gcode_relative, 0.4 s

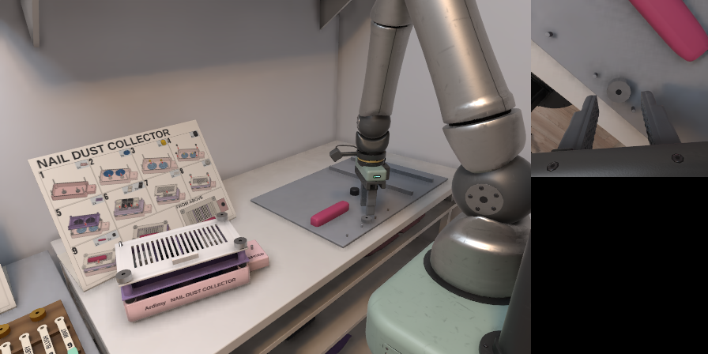R 342 -127 56, 0 0 -100, 76 -65 0, 41. Base. Camera -107 587 492, 71 -59 -39, -66 -75 -5

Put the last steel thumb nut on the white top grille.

G91 G1 X-1.0 Y-0.1 Z-9.2
